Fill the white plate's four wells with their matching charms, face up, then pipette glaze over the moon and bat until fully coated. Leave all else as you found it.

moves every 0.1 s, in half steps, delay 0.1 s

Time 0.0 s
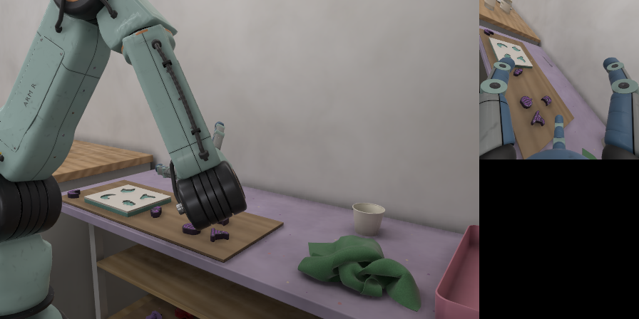C513 R482543433485507599598492515142t500418647i571541647m429541647e447470402

hold
R496498505496496505500
R489498510488490512500
R480496519475480519500
R474494527465470527500
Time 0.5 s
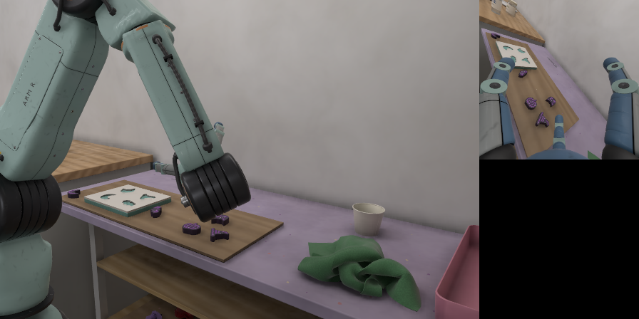C513 R480543434479512597598499521142t500418647i571541647m429541647e445469403

R467492535458466533500
R464494538454464536500
R460496541450464534500
R460496541446466529500
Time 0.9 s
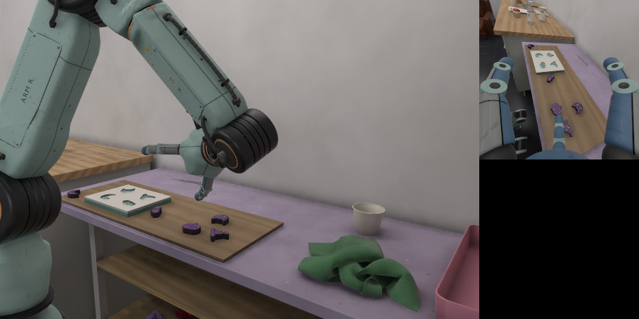C513 R471542442450531581585533540142t500418647i571541647m429541647e439466410

R457498544441466521500
R456500545441468512500
R452502550438470504500
R449504551438474495500
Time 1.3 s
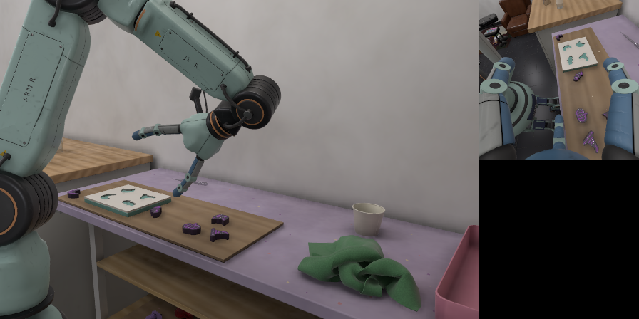C513 R461543451428552546568562539142t500418647i571541647m429541647e433465416

R445506554439476484500
R443510554441478474500
R437512556447482463500
R432514563454484453500
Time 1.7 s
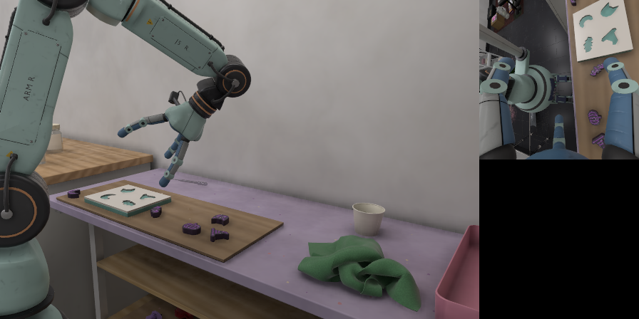C513 R449546462432574502572566521142t500418647i571541647m429541647e424463419

R429516564469488445500
R423516567482492436500
R420514566503496435500
R418512565521498437500
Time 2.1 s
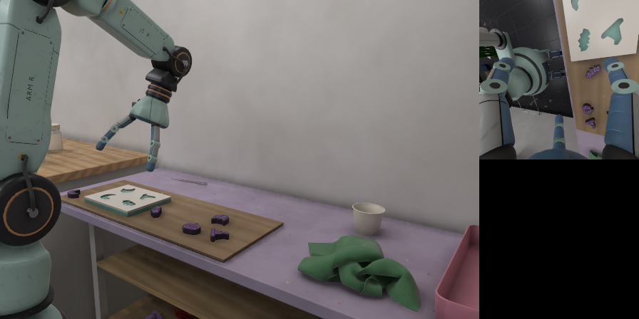C513 R433550475471593479593533517142t500418647i571541647m429541647e416461415

R416506564539502446500
R418500565555504460500
R422496560563502475500
R427492554564498491500
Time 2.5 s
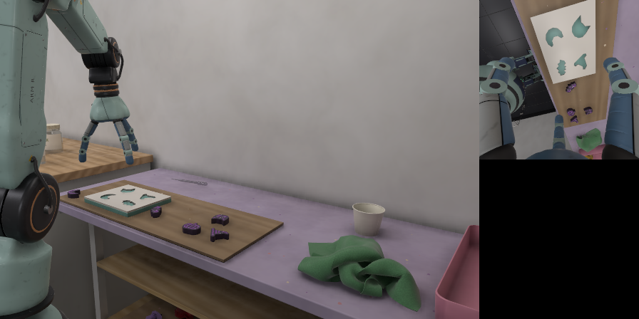C513 R416551490509599509598490519142t500418647i571541647m429541647e416460403

R439490544557498501500
R458492531544498506500
R475496519527498504500
R491502505510498503500
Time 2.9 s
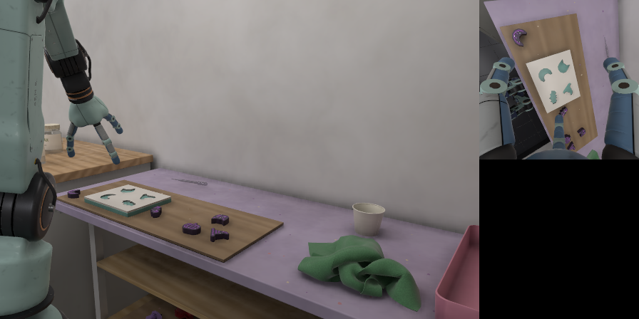C513 R405548500509589545597482515142t500418647i571541647m429541647e421461393

R500502500
hold
hold
R504502497t500501500i499500500m501500500
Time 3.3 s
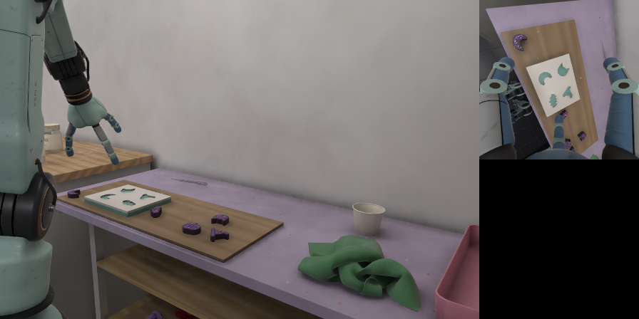C513 R404548500508588547597483515142t500418647i571541647m429541647e421461392

R518510491495490497500t500512500i490494500m510494500
R537518482486480491500i490494500m510494500
R560528471477468487500t500510499i491495499m509495499
R578536462471456486500t500507499i491495499m509495499
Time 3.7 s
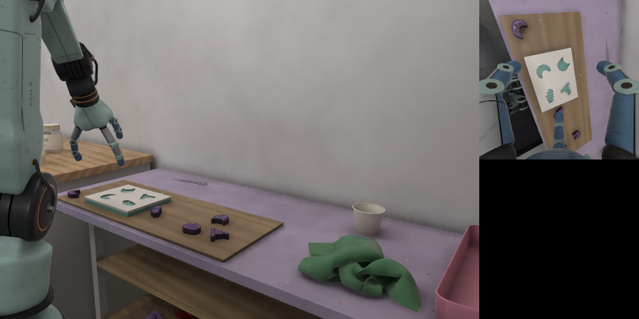C513 R410551498507590542595480526125t500429647i561535647m439535647e419461391

R590540457469450487500t500506500i490494500m510494500
R591542455469448487500t500506500i489494500m510494500
R591546455468448489500t500506500i489494500m511494500
R586550459468452493500t500507500i490494500m510494500
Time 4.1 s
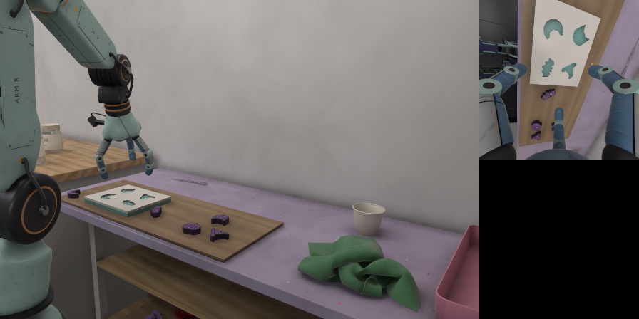C513 R429560488503597523576483563102t500437646i549529647m450529647e412460395

R577554464470458497500t500508500i490494500m510494500
R568558469474464499500t500509500i490494500m510494500
R550550475480476499500t500509500i490494500m510494500
R532538484487486498500t500509500i490494500m510494500
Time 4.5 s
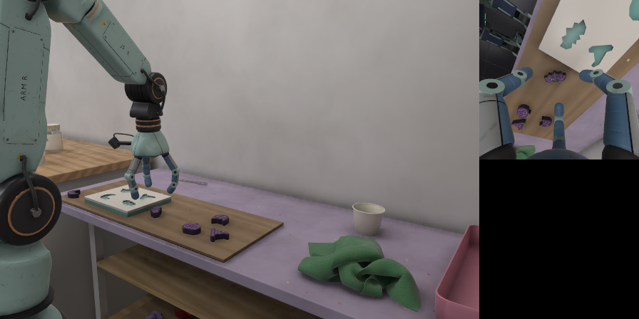C513 R445572480499600505554497584077t500448646i537522647m463522647e413460409

R515520492492494498500t500512500i496497500m504498500
Rt500512500i496498500m504498500
Rt500511500i498499500
Rt500506499i487493497m513493497
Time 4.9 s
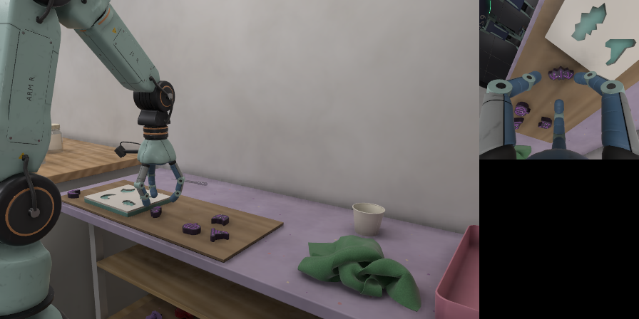C513 R448575478499600500550500586057t500462647i530517647m469518647e416461415

Rt500503500i499499500m501499500
Rt500509498i490494497m510494497
Rt500501500i505503501m495503501
Rt500499501
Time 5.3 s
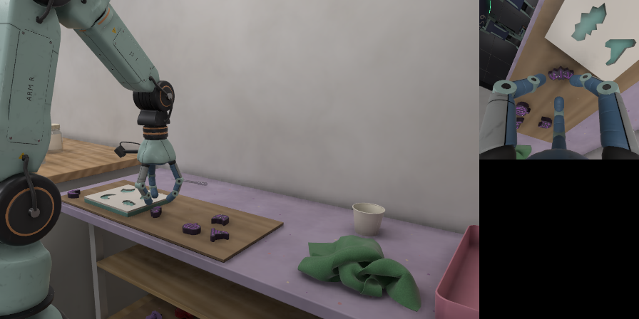C513 R447575478500600500550500586039t500470645i522513645m477513645e416461415

R499502502t500501502i502501502m498501502
R494512504500496500500t500505499i492496498m508496498
R487520505500492500500t500503500i498499500m502498500
R487526505501492498500
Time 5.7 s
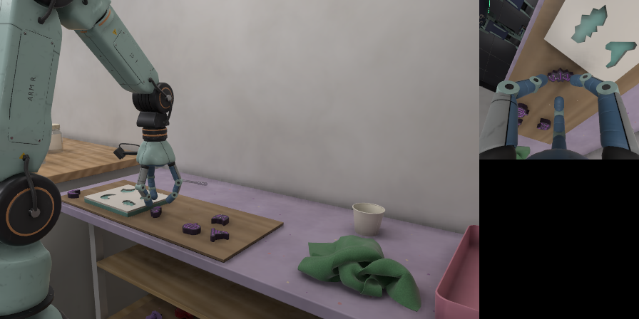C513 R447577478500600500549500587038t500472646i522513646m477513646e416461415

R489530504501494498500
R495528502
R499522502
R500512500
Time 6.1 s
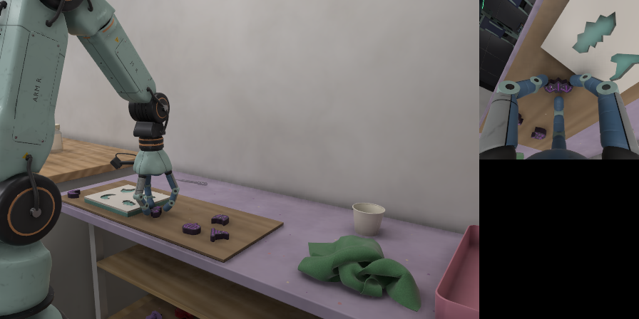C513 R445583479501600500546500589040t500471647i523514646m475514646e418462419

hold
Ri504501502
R498504499i505501502
Rt500505500i500498502m504498500
Ri499498501
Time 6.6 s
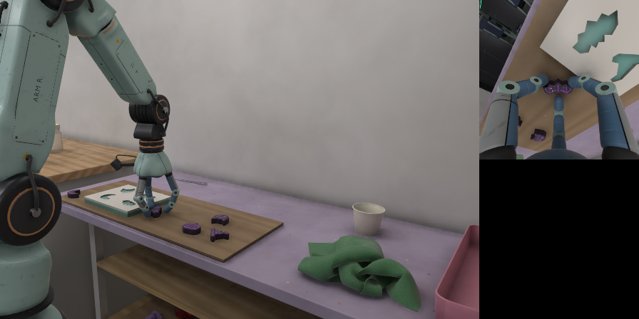C513 R445584479500600501546499589039t500471647i521514645m475514646e418462419

Rt500505500i498498501m504498500
Rt500505500i497497501m504498500
Rt500505500m504498500
Rt500501500i500499500m501500500
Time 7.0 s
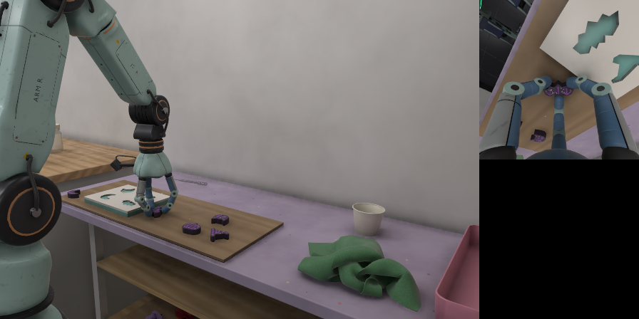C513 R445584479500600500546499589029t500478647i518511647m479512647e418462419

Rt500503498i496497497m505498498
Rt500507497i492494495m509495496
Rt500506497i493495496m508495496
Rm507496497
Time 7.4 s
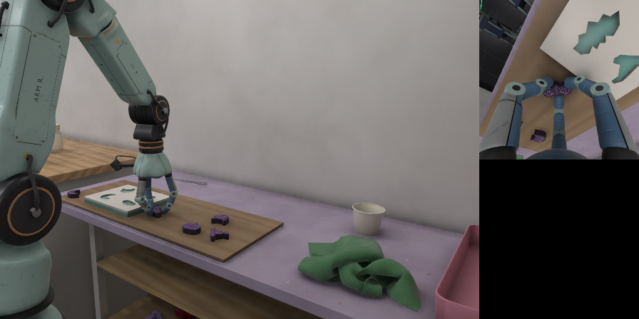C513 R445584479501600500546500589023t500482645i516508645m481511646e418462420

Ri495499498
hold
hold
R500486500
